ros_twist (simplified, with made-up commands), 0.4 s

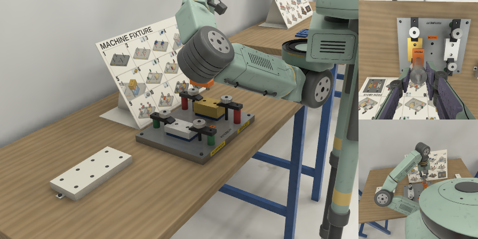R 531 -46 242, 0 0 -100, 28 96 0, 29. Base. Camera 193 1017 581, 33 -83 -45, -94 -34 -6

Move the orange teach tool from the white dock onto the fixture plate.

twist: {linear: {x: -0.003, y: 0.119, z: -0.141}, angular: {x: 0.00, y: 0.00, z: 0.00}}
gripper: {position: 0.021}
cmd_vel: {linear: {x: 0.000, y: 0.000}, angular: {z: 0.000}}
